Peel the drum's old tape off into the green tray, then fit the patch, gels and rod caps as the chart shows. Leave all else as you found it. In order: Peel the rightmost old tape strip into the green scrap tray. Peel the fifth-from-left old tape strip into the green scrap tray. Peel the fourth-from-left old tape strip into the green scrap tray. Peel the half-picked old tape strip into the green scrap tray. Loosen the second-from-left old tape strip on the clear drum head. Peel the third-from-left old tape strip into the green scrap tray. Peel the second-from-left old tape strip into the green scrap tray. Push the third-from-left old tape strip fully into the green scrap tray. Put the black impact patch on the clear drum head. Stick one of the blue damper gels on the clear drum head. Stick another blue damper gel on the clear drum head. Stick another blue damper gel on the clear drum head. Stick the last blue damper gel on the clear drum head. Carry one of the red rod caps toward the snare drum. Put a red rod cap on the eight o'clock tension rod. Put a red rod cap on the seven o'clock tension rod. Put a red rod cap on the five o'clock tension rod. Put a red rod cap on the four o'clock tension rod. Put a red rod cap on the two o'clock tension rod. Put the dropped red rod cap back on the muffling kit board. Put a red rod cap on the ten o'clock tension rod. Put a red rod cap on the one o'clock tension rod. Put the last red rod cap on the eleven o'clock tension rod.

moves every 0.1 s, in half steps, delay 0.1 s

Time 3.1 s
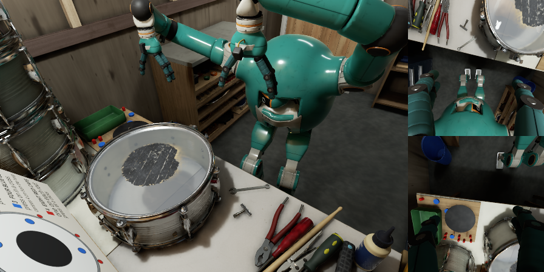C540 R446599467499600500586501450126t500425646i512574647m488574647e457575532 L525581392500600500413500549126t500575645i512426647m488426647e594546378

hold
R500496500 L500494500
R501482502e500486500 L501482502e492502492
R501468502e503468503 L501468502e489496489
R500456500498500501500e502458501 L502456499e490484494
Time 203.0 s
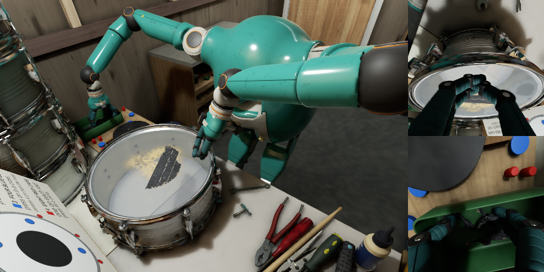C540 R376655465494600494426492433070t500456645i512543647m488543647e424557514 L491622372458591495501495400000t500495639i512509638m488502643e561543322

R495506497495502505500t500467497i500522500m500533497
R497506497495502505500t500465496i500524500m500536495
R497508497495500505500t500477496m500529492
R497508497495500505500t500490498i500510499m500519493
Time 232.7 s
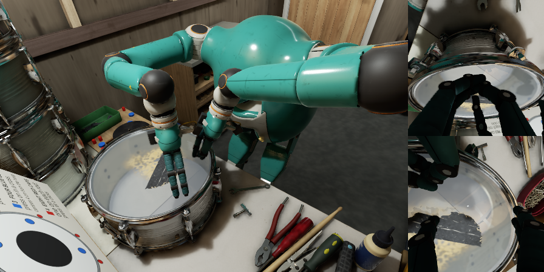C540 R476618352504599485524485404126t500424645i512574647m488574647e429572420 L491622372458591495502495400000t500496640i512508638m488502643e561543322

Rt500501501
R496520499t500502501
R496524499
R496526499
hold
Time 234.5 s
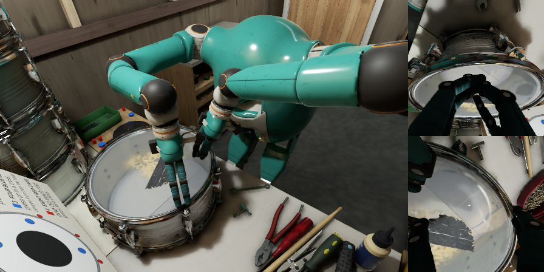C540 R478620347503599488524488404126t500408636i512574647m488574647e434573415 L491622372458591494502494400000t500496640i512508638m488502643e561543322

R506524467t500537515
R504526464t500541516
R504524464t500545516
R503522466t500550517
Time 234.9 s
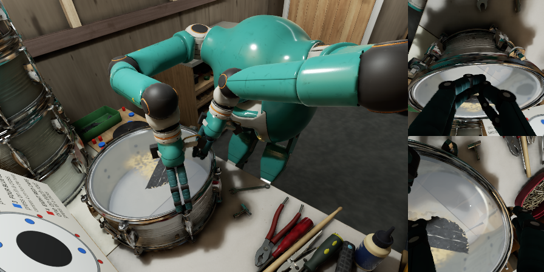C540 R479621344502599489525489404126t500406635i512574647m488575646e437573413 L491622372458591494502494400000t500496640i512508638m488502643e561543322

R502520470t500555518i500499500
Rt500557519
hold
hold
R505520465t500556518
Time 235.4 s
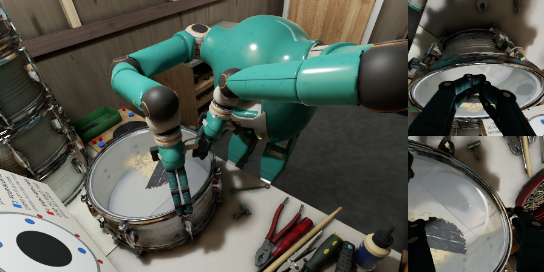C540 R479621343502600490525490404126t500405634i512575646m488574647e438573411 L491622372458591494502494400000t500496640i512508638m488502643e561543322

R506522461
R507524457i500498501
R507522457t500557518i500499500
R508522461
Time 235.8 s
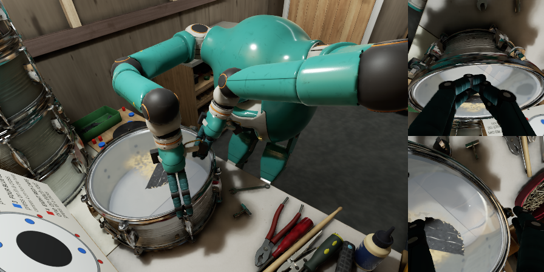C540 R479621341502600491524491403126t500404634i512574647m488574647e439573410 L491622372458591494502494400000t500496640i512508638m488502643e561543322

Ri500501500
hold
hold
R503514472
R504504470
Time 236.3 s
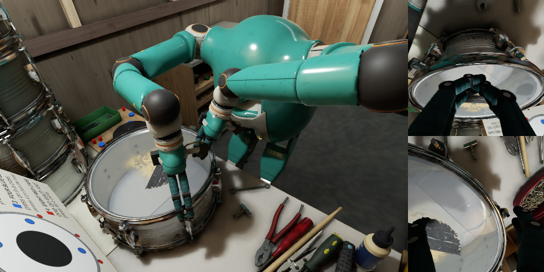C540 R480621340502600491525491403126t500406635i512574647m488574647e441572409 L491622372458591494502494400000t500496640i512508638m488502643e561543322

R504494468
R503492474
R502492483486500495500
R499490490t500517502
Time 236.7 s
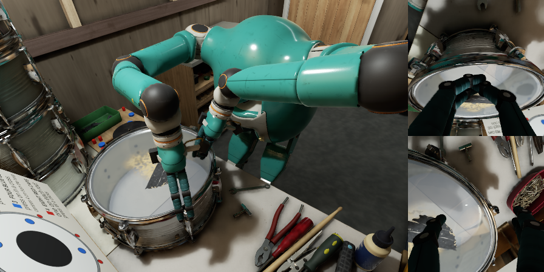C540 R481617336503599487525487404108t500450651i512574647m488574647e441571408 L491622372458591495502495400000t500496640i512508638m488502643e561543322

R498482494t500500501
R499478496t500474496
R499486496t500468494
Rt500473493
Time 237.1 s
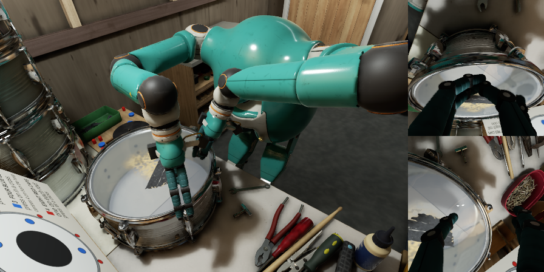C540 R481613336504599483524483405105t500452652i512574647m488574647e440569409 L491622372458591495502495400000t500496640i512508638m488502643e561543322

hold
R498504499
hold
R494504502502508499500
